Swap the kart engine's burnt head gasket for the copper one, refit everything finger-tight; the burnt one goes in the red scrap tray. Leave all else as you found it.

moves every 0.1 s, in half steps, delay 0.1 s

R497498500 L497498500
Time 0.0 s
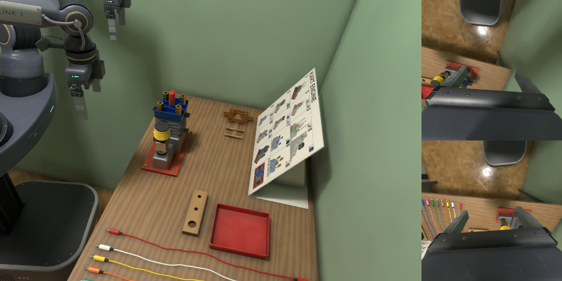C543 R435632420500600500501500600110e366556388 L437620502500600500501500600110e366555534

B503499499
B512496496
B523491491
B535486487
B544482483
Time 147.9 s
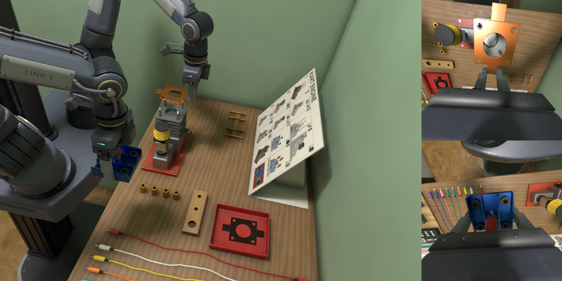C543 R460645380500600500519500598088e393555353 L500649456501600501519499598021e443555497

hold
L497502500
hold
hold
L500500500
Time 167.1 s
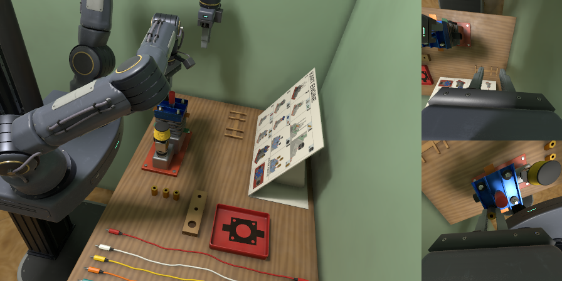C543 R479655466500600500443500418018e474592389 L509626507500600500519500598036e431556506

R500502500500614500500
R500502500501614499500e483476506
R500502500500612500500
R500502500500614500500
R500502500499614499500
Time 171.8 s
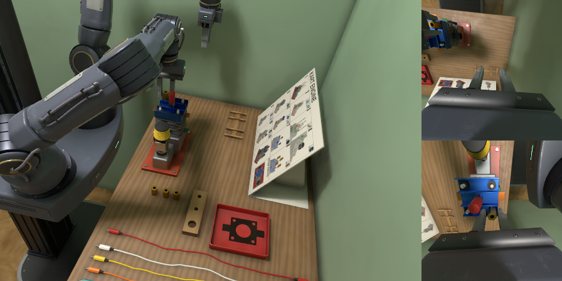C543 R479655466500600500400500502027e469584390 L509626507500600500519500598036e431555506

R496498499500388500500
R499500499500388500500
R499498499500386500500e518530495
R497498500500386500500
R499498499500388500500
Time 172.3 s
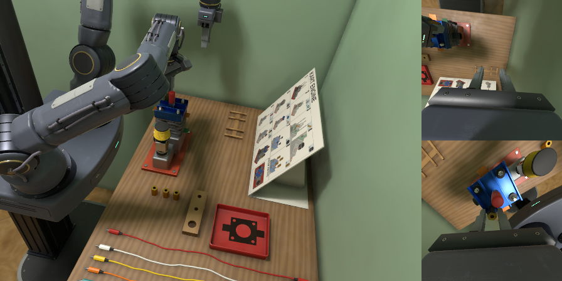C543 R479655466500600500445500416027e473591389 L509626507500600500519500598036e431555506

R496498499500388500500e516530498
R497498497501388499500
R499500499500386500500
R499498499500394500500e513526501
R497500500500430500500
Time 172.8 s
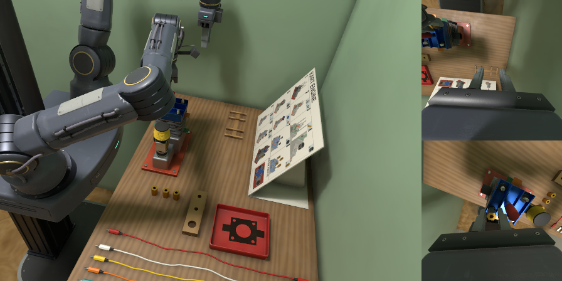C543 R479655466500600500541500409027e477598388 L509626507500600500519500598036e431556506

hold
hold
hold
R497498497500500500474
hold
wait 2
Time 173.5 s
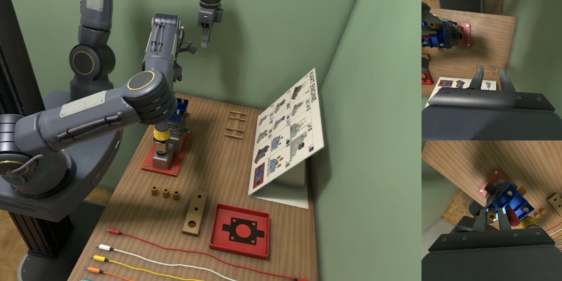C543 R479655466500600500559500419027e478601388 L509626507500600500519500598036e431555506

hold
hold
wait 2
R499498499500524500500
R499498499500568500500
R499498499500602500500e490478499
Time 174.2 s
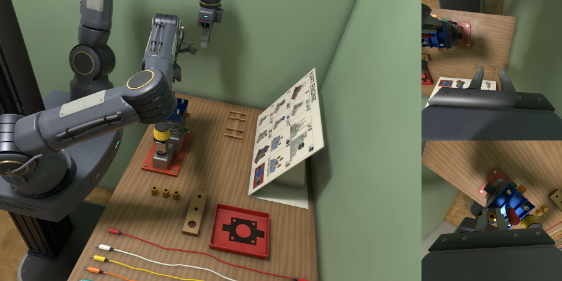C543 R479655466500600500549500413018e478600388 L509626507500600500519500598036e431555506

R499498499500614500500
R499498499500614500500e487476502
R499498499500612500500
R499498499500614500500e486476503
R497498500500616500500
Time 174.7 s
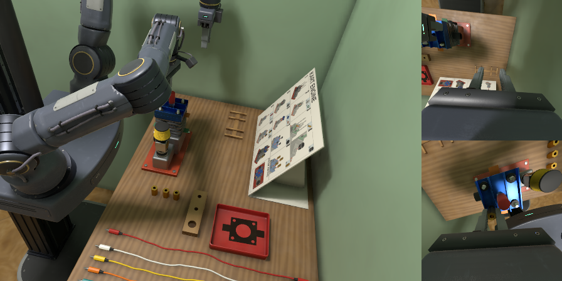C543 R479655466500600500453500412018e475594388 L509626507500600500519500598036e431555506

R497498500500616500500
R497498500500614500500e483474506
R497498500500614500500
R500498500500616500500
R500498500500616500500e478474509
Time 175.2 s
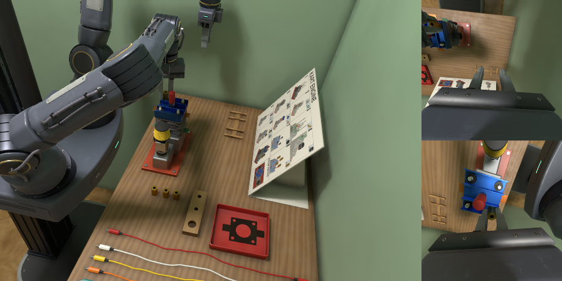C543 R479655466500600500400500495018e470586389 L509626507500600500519500598036e431555506

R500498500500612500500
R500498500500614500500
R500498500500616500500e478474512
R500498500500616500500
R500498500500614500500
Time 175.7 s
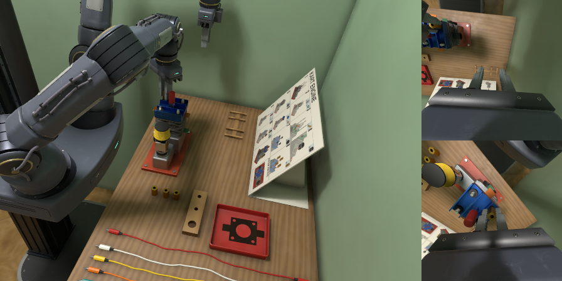C543 R479655466500600500444500583018e464579391 L509626507500600500519500598036e431556506

R500498500500614500500e475478515
R500498500500612500500
R500498500500614500500
R500498500500614500500e476482516
R500498500500616500500
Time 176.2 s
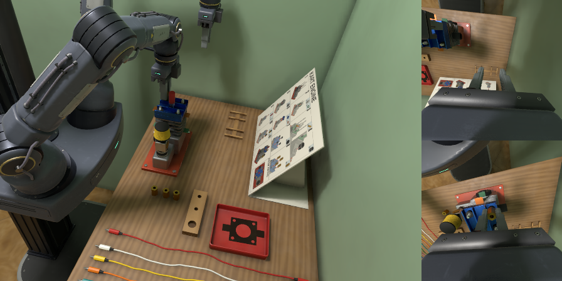C543 R479655466500600500541500591018e457573395 L509626507500600500519500598036e431555506

R500498497500614500500
R500498497500616500500
R500498497500614500500
R499498499500590500500e481490515
R499498499500546500500
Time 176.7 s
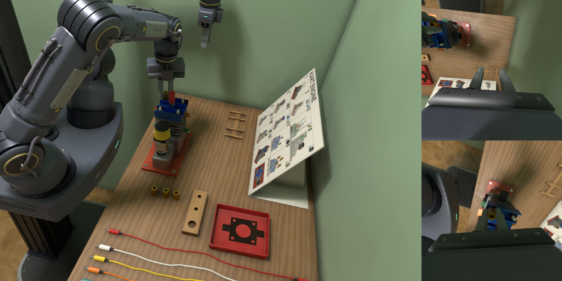C543 R479655466500600500599500514018e449568399 L509626507500600500519500598036e431555506

hold
hold
hold
R499498499500498500515
R499498499500498500509
hold
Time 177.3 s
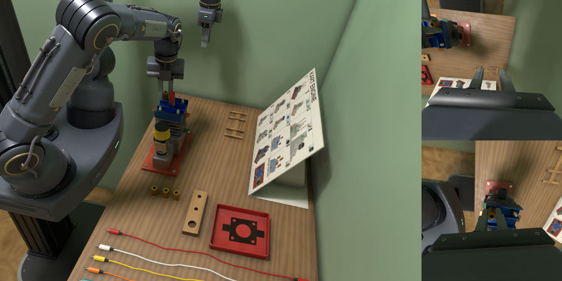C543 R479655466500600500600500502020e448568400 L509626507500600500519500598036e431555506

hold
R497500497500476500500
R497500497500434500500
R497500497500402500500
R499498499500390500500e531518482
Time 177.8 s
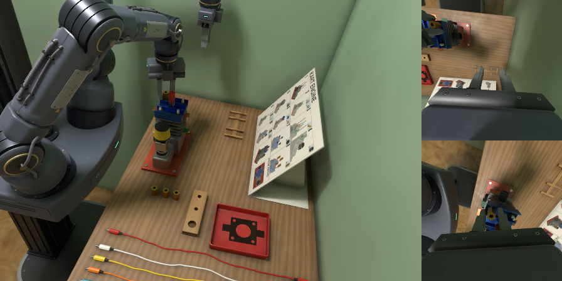C543 R479655466500600500595500531027e450568399 L509626507500600500519500598036e431555506

R499498499500386500500
R499498499500388500500
R496500499500390500500e528522485
R496498499500390500500
R499498499500386500500
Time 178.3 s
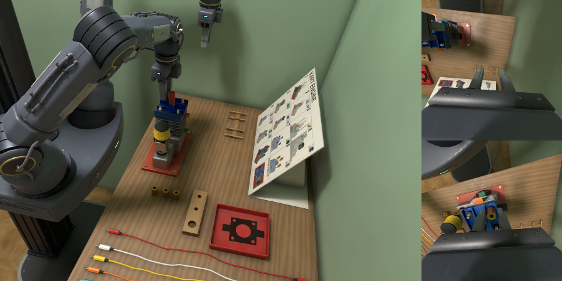C543 R479655466500600500524500597027e457573395 L509626507500600500519500598036e431555506

R499500499500388500500e529526486
R499500499500386500500
R497500497500388500500
R496498499500388500500e524526489
R497498497500386500500
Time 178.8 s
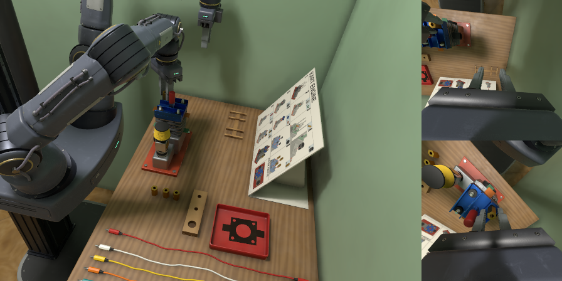C543 R479655466500600500431500573027e464579392 L509626507500600500519500598036e431555506

R499498499500386500500
R499500499500388500500e524530492
R497500500500388500500
R499500499500390500500
R499498499501386499500e520528494
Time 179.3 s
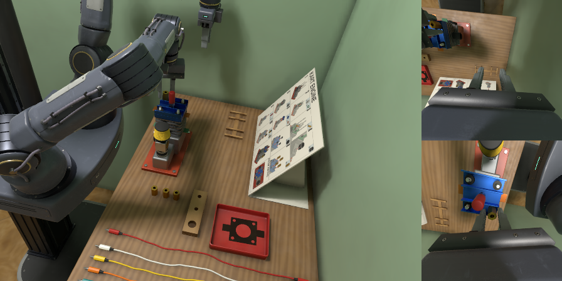C543 R479655466500600500402500481027e470586389 L509626507500600500519500598036e431555506

R497498497500386500500
R497498497500388500500
R497498497500388500500e518530498
R499500499500388500500
R497500500500388500500
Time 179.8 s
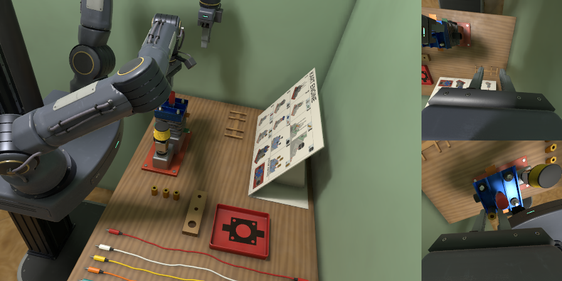C543 R479655466500600500464500407027e474593388 L509626507500600500519500598036e431555506

R497500500501386499500e514528500
R497498497501388499500
R497498497500410500500
R497498497500454500500
hold
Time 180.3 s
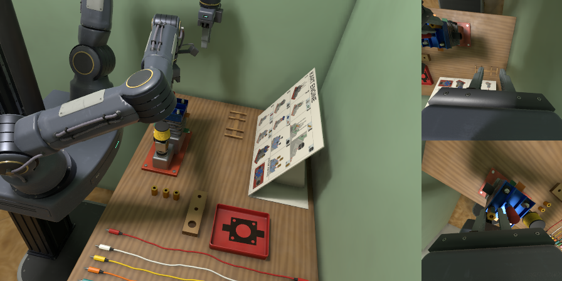C543 R479655466500600500550500413027e478599388 L509626507500600500519500598036e431555506

hold
R499498499500500500500
hold
hold
R497500500500500500474
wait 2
R497498497
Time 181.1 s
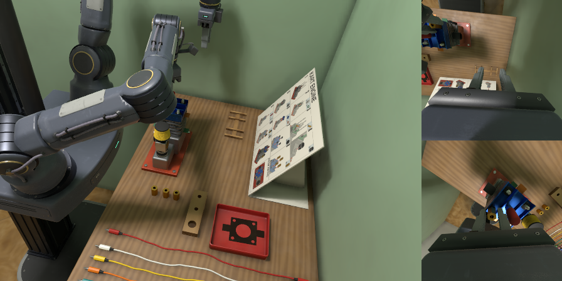C543 R479655467500600500552500415023e478600388 L509626507500600500519500598036e431555506

hold
hold
R497498497500524500500e500500500
R497498497500568500500
R497498497500600500500e492482500
R497498497500612500500
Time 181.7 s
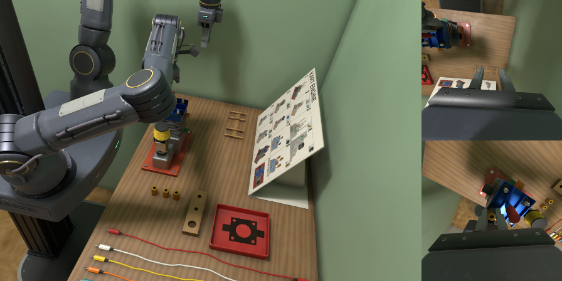C543 R479655466500600500533500406018e477599388 L509626507500600500519500598036e431555506

R496498499500614500500
R497498500500612500500e486474503
R497498500500612500500
R497498500500612500500e485476505
R497498500500612500500
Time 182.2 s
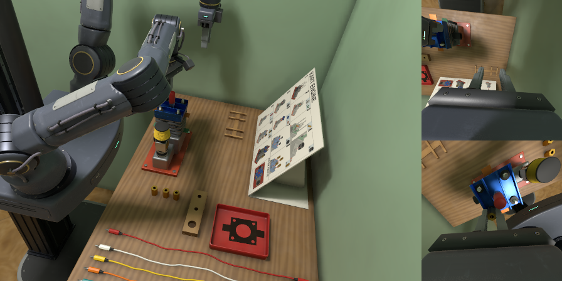C543 R479655466500600500438500421018e474592388 L509626507500600500519500598036e431555506

R497498500500612500500e483476506
R497498500500612500500
R499498501500614500500
R499498501500612500500e480476509
R499498501500614500500
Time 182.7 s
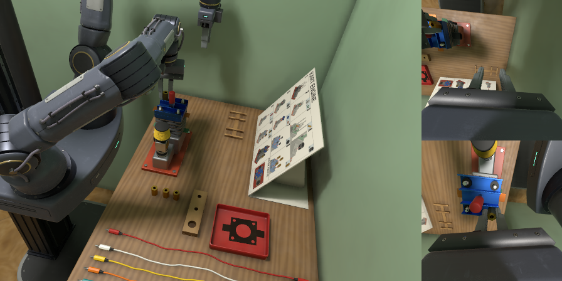C543 R479655466500600500400500510018e469585389 L509626507500600500519500598036e431555506

R499498501500614500500
R500498500500612500500e479476513
R500498500500612500500
R500498500500612500500
R500498500500612500500e476480513
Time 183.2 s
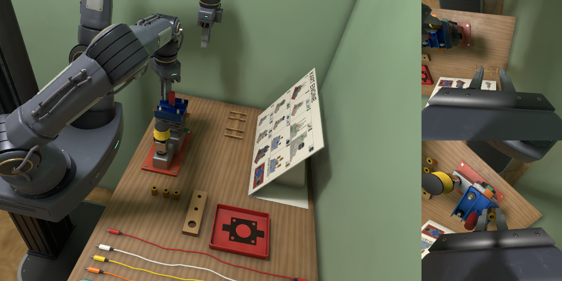C543 R479655466500600500455500590018e463578392 L509626507500600500519500598036e431555506

R501498499500614500500
R501498499500612500500
R501498499500612500500
R501498499500610500500e476482516
R501498499500612500500
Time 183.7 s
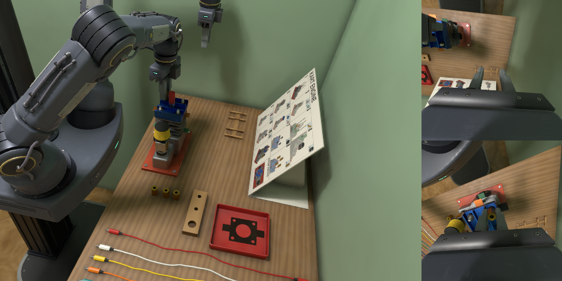C543 R479655466500600500552500585018e456572396 L509626507500600500519500598036e431556506

R500498497500612500500
R500498497500614500500e474486519
R500498497500588500500
R500498497500548500500
hold
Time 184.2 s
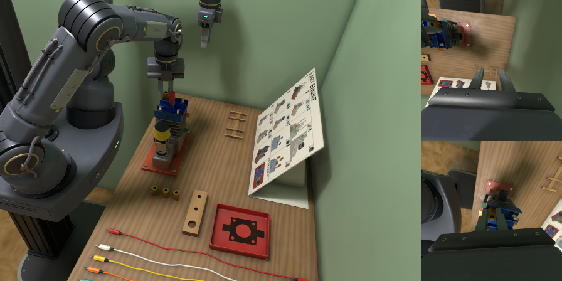C543 R479655467500600500600500508018e449568400 L509626507500600500519500598036e431556506

hold
hold
R500498497500498500514
R500498497500498500509
hold
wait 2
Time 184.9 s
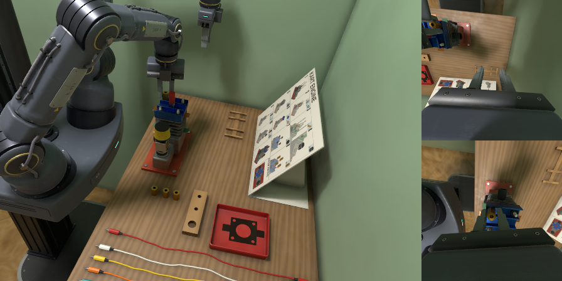C543 R479655467500600500600500502030e449568400 L509626507500600500519500598036e431555506

hold
R496500499500476500500
R497500497500430500500
R497498497500396500500
R499498499500384500500e532520481
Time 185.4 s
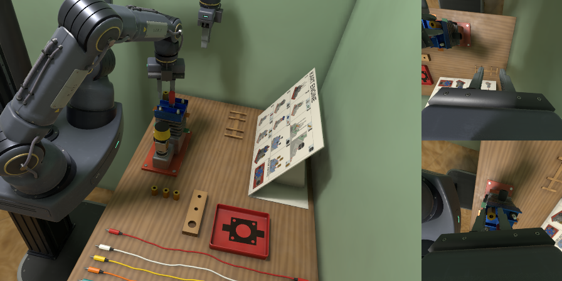C543 R479655466500600500597500523027e450569399 L509626507500600500519500598036e431555506

R499498499500382500500
R499500499500384500500
R496498499500382500500e532522483
R496498499501384499500
R497500497500382500500
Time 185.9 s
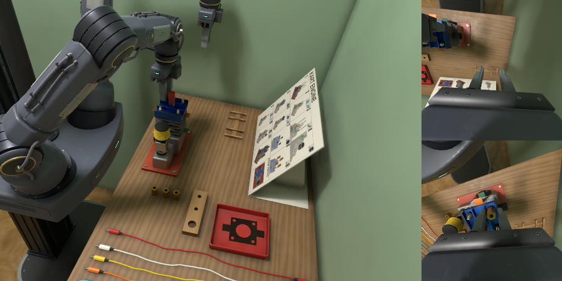C543 R479655466500600500529500596027e458574395 L509626507500600500519500598036e431555506

R499500499500384500500e528528488
R499498499500384500500
R499498499500386500500
R496498499500382500500e525530491
R496500499500382500500
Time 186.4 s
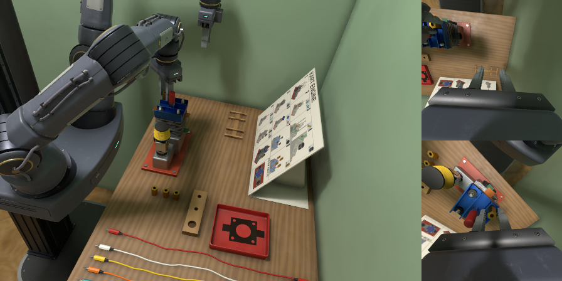C543 R479655466500600500432500573027e465580391 L509626507500600500519500598036e431555506

R499500499500384500500
R499498499500384500500e525530494
R499498499500382500500
R497500497501384499500
R497500497501382499500e520532497
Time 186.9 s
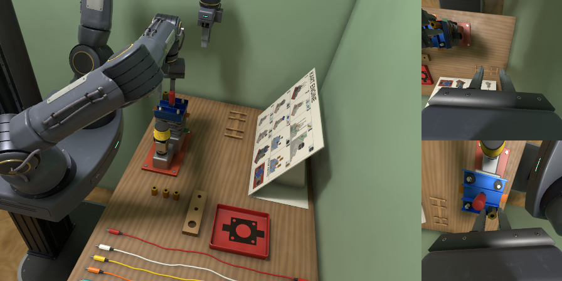C543 R479655466500600500402500478027e471587389 L509626507500600500519500598036e431555506

R497498497500382500500
R499500499500408500500
R497498500500452500500
hold
hold
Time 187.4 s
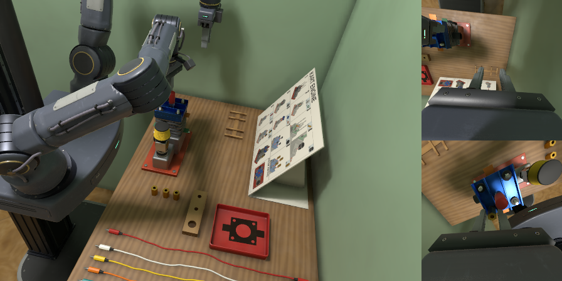C543 R479655466500600500451500413027e474593388 L509626507500600500519500598036e431556506

hold
R499500499501500499474
hold
hold
hold
hold
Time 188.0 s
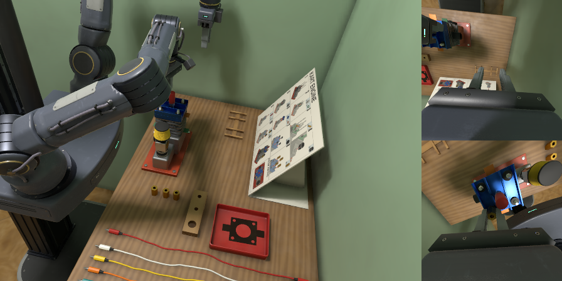C543 R479655466500600500452500412018e474593388 L509626507500600500519500598036e431556506

hold
R499498499500524500500
R499498499500564500500e494488503
R499498499500596500500
R499498499500608500500
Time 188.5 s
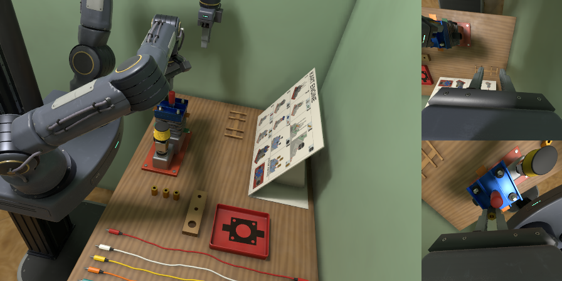C543 R479655466500600500429500429018e474592388 L509626507500600500519500598036e431555506

R499498499500612500500e483476506
R499498499500610500500
R500498500500612500500
R500498500500612500500e479474511
R500498500500610500500
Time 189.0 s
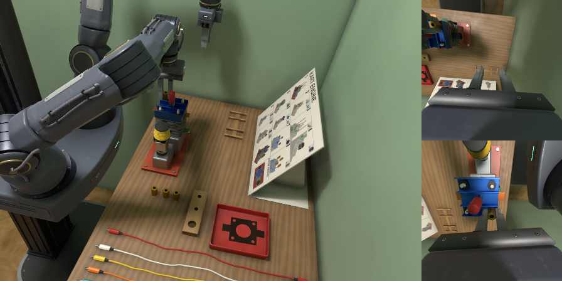C543 R479655466500600500402500519018e469585389 L509626507500600500519500598036e431555506

R500498500500608500500
R500498500500612500500e479476511
R500498500500610500500
R500498500500612500500
R500498500500610500500e476478513
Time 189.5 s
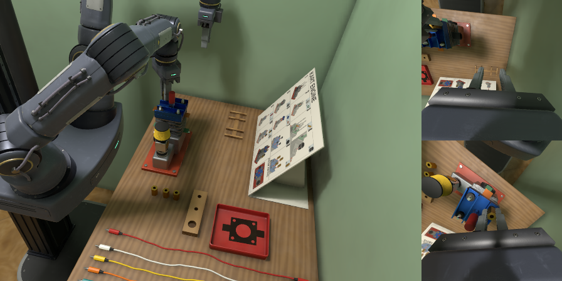C543 R479655466500600500460500592018e463579392 L509626507500600500519500598036e431555506

R500498500500612500500
R500498500500610500500
R500498500500586500500
R500498500500544500500
hold
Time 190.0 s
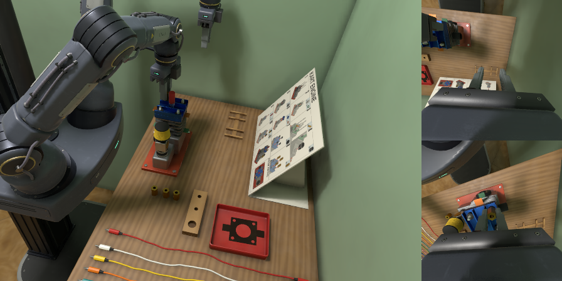C543 R479655466500600500543500590018e457573395 L509626507500600500519500598036e431555506

hold
R500498500501504499514
R500498500501504499513
hold
hold
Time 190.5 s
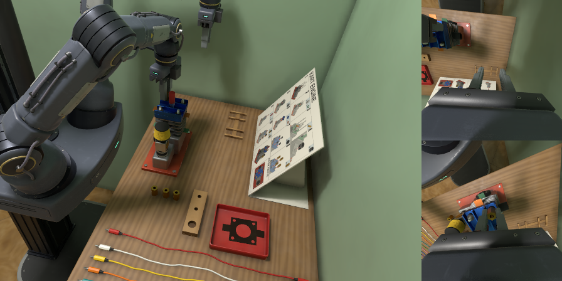C543 R479655466500600500545500589025e457573395 L509626507500600500519500598036e431555506

hold
hold
R497492497
R497464497500498500500e497496494
R497434497e490488488
R498420490500496500500e484484485
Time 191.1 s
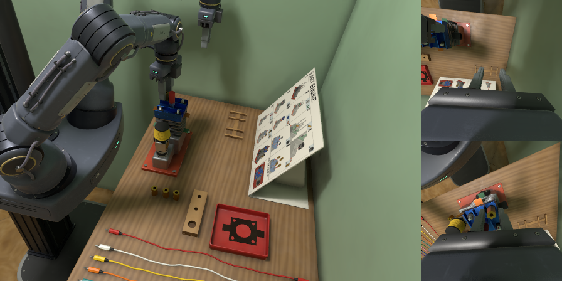C543 R479653466500600500545500589031e456572395 L509626507500600500519500598036e431555506

R495428479500496500500e482482478
R496448452500494500500
R495472424500492500500
R494490393500490500500
R493496373500488500500
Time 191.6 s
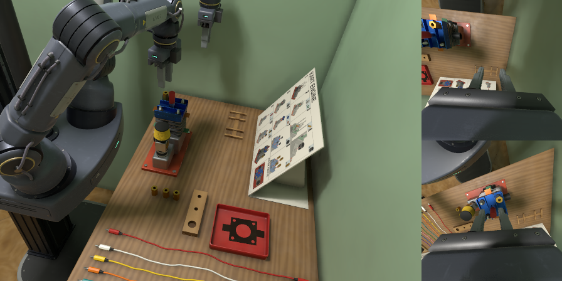C543 R479638457500600500541500591031e451566385 L509626507500600500519500598036e431555506

R493502367500488500500
R492506369499488501500e448484407
R494524381497488500500e455492422
R495548394497488500500
R495580412500488500500
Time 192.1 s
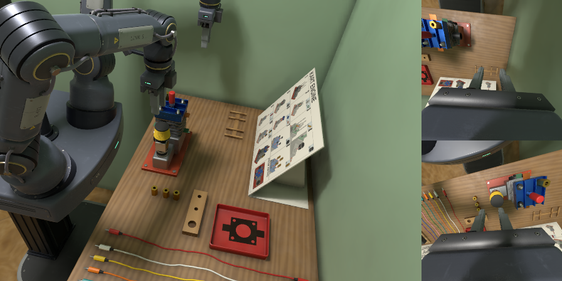C543 R478640425500600500531499595031e438561360 L509626507500600500519500598036e431555506

R495602429500488500500
R497616439500488500500
R497618448500490500500
R496624461500494500500e559536493
R495624473499496499500e571544504
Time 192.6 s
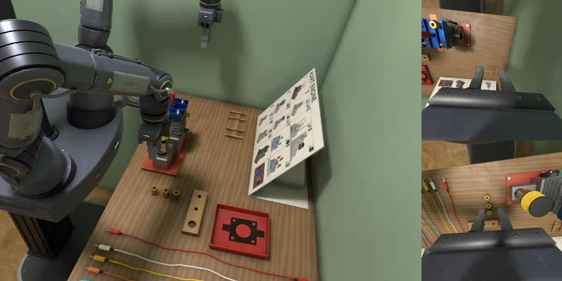C543 R478666407500600500521500598031e440564353 L509626507500600500519500598036e431555506

R497602489
R497574497500498500500
R497538500
hold
hold
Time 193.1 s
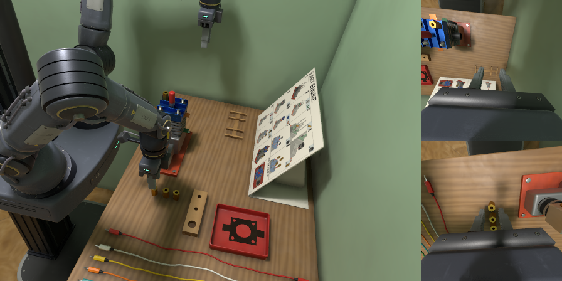C543 R477689403499600500518500598031e454574355 L509626507500600500519500598036e431555506

hold
R499520499
R500540500
R500550500
R500542500
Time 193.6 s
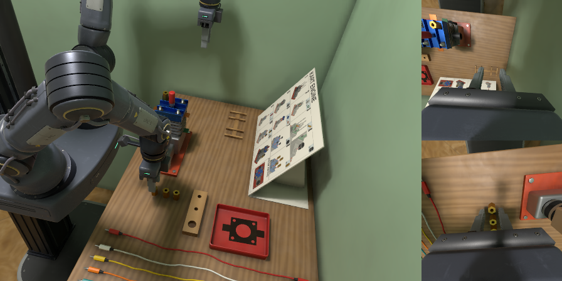C543 R477694403499600500518500598031e457575356 L509626507500600500519500598036e431555506

R497524500
hold
hold
hold
R499500499500500500470
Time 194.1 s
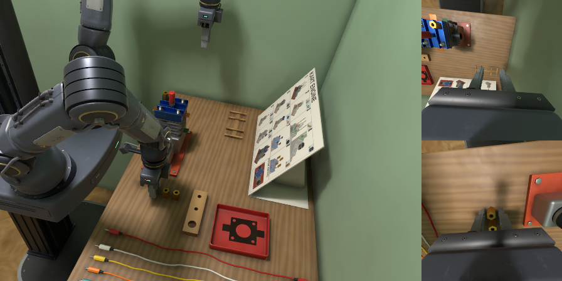C543 R477699403500600500518500598031e461578359 L509626507500600500519500598036e431555506

hold
hold
hold
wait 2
R499494499
R499468499
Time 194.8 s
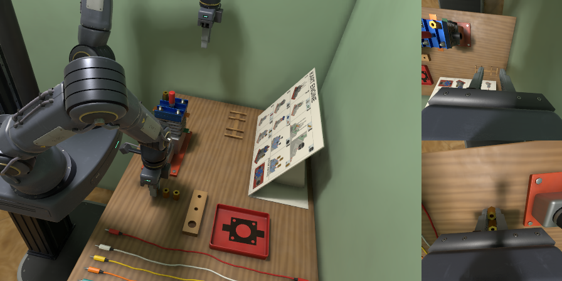C543 R477699403499600500518500598018e461578359 L509626507500600500519500598036e431555506

R499438499
R499406501501496499500e440458468
R499386504500484500500e430458464
R503384511500456500500e438468469
R505386521500428500500e454480476
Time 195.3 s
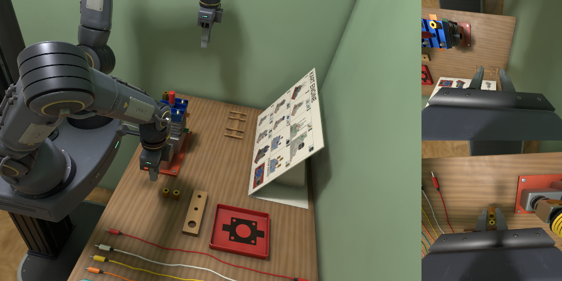C543 R478679404500600500511500599018e449570353 L509626507500600500519500598036e431555506

R506402528500404500500
R508416532499392501500
R509430534499386501500
R509438534500384500500e521518492
R508444535500384500500e530524495
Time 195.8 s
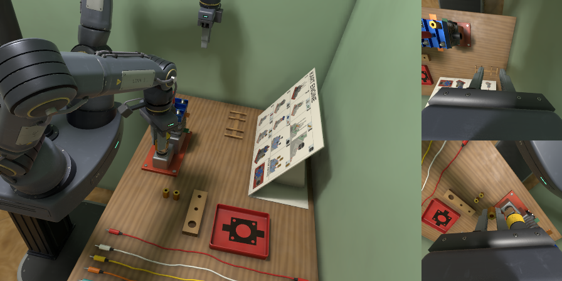C543 R480656412500600500429500571018e443568349 L509626507500600500519500598036e431555506

R508450538500384500500e535526500
R510458539500384500500e544528509
R510466542500386500500e548532513
R511474546501388499500e553536520
R513480551501386499500e556540528
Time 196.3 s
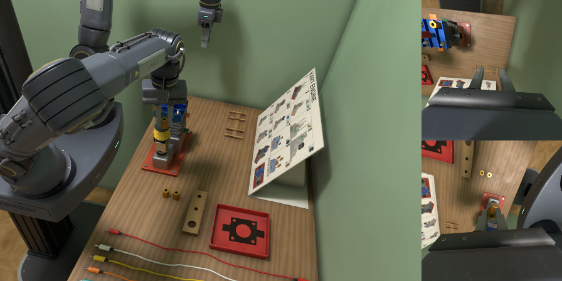C543 R483645422500600500403500475018e453575349 L509626507500600500519500598036e431555506

R514488552500386500500e558542535
R513494553500386500500e555542541
R513498553501386499500e551544545
R513498553501386499500e547544547
R513500553501386499500e543542551
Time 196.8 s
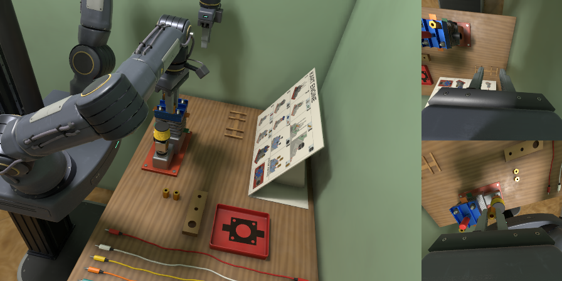C543 R487643436500600500472500404018e467586359 L509626507500600500519500598036e431555506

R513500553501388499500e537538554
R511510549501392499500e533540550
R508520541500404500500e527538542
R504532525500428500500e521534525
R502536513501452499500e514528511
